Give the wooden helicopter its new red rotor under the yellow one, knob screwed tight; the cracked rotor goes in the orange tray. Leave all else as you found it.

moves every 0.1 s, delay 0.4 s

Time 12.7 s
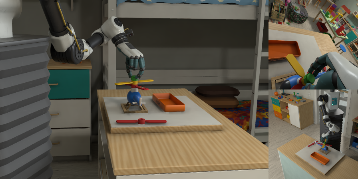C512 R504565626500600500581500442023t515527625i524566626m506565626r490540566l479539560e444536576

Rt501512497i499494499r500501498l501501498
Rm500494498r500501498
Rt501513496i498493498m500493498l500500499
Rt502515496i498492498
Rt502516495m500492497l500500499
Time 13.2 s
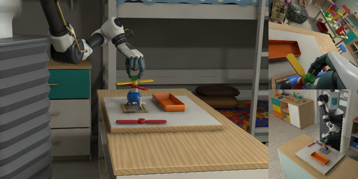C512 R504566626500600500581500442022t515528624i524565625m506565625r490540563l479540557e444536576

hold
Rt502518495i499490497m500491497r499500499
R499504502500494501500
R499504502500489501500t502520494i498489497m500490497r500500499l500500499
R499504502500487500500
R499504502499488500500t501522492i498488496m500490496r500501499
R499504503499489500500t499523492m500490496r500501499
R499504503500490500500t498524492i498487496m500490496
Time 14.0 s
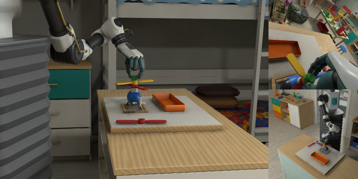C512 R504566625500600500583500444022t515528624i524565625m506565625r490541561l479540555e443536576

R499504503500490500500t497525491i498486495m500489495r500500499l500501499
R499504503500490501500
R499504503500493501500t496526490i498484495m500488495r500500499
Rt496527490
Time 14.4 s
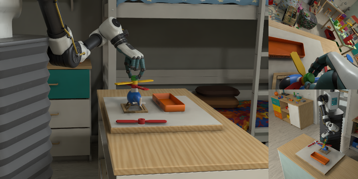C512 R504566625500600500591500459021t519529624i524566625m506564625r490541560l478540554e442539572

Rt495528489i498483495m500487495r500501499l501500499
R499504503500499500500t495529488i498483494m500487494
R499504503500498500500
R499504503500492500500t495531487i497482494m500485494r500500499
